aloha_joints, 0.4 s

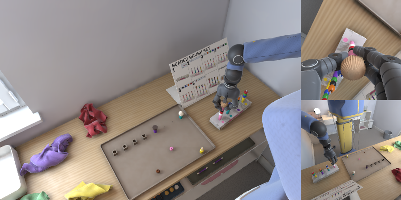R joints 88 78 -113 116 -68 -12 104, 535 -544 158, 0 0 -100, 93 38 0, 5, tips 0 -15 176, 15 13 178, -15 12 177. Torso joints 877. Base. Camera 133 215 1258, 50 -36 -79, -64 -77 -6
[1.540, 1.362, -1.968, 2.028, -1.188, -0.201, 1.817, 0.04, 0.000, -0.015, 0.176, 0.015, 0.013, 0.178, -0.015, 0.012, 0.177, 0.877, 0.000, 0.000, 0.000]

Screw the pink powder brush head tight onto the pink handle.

[1.528, 1.362, -1.948, 2.030, -1.195, -0.195, 2.566, 0.00, 0.000, 0.002, 0.168, 0.015, -0.001, 0.172, -0.015, 0.001, 0.173, 0.876, 0.000, 0.000, 0.000]
